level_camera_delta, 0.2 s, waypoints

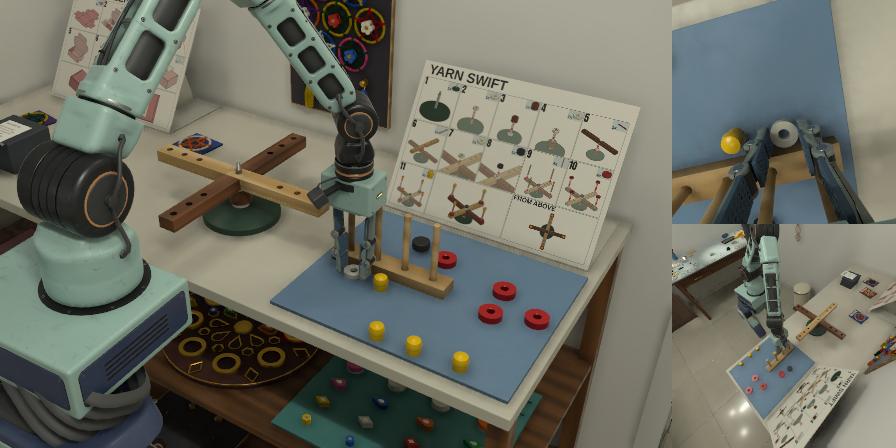R 31 798 1130, 1 100 0, -85 1 53, 33. Base. Camera 1610, 0 54 84, 100 0 0

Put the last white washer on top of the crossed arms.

R486472503500500500495 B500500500
